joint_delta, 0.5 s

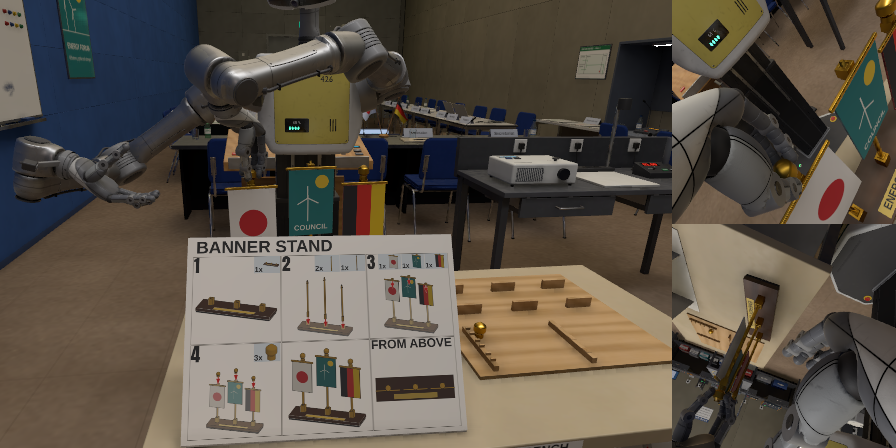R joints -10 53 20 89 -53 100 -76, 407 -427 293, 23 91 33, -10 36 -93, 104, tips 9 -10 133, 25 112 135, 7 113 135, -11 113 131. L joints 108 0 -104 43 -35 107 32, 494 -175 310, -1 0 -100, 90 -43 -1, 16, tips 16 -35 134, 25 -66 135, 6 -69 136, -11 -63 132. Torso joints 788. Base. Camera 1476 -156 509, -94 16 -31, 16 99 2

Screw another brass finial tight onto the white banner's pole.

R500500500499500500499500 L502496498496497505493499t500500500i500499500m500499500r500500500 B500500500
